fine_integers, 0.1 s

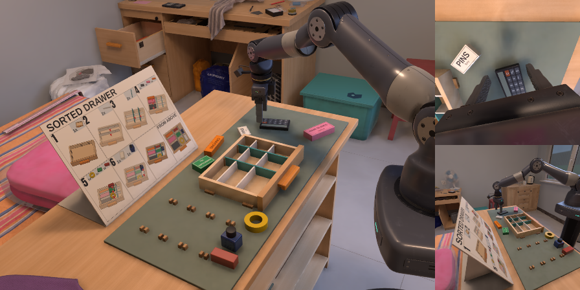R 522 -458 55, 0 0 -100, 1 -100 0, 74. Base. Camera 284 801 741, 26 -81 -53, -96 -26 -7
52248,-45755,5452,31407,89,12,7436,0,0,0

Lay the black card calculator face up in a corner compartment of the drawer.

52238,-45755,5156,31400,65,14,7437,-13,3,1
